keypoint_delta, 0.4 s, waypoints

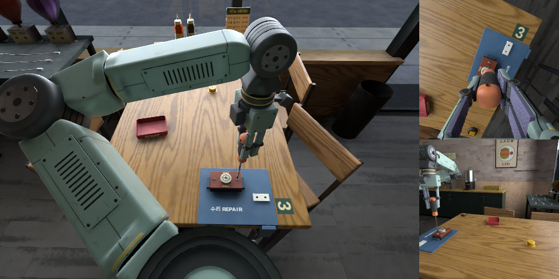R 91 388 306, 0 100 0, 34 0 -94, 31. Base. Head 0 50. Camera 597, 0 77 64, 100 0 0

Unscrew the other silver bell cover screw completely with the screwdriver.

R501499498540500487459500513
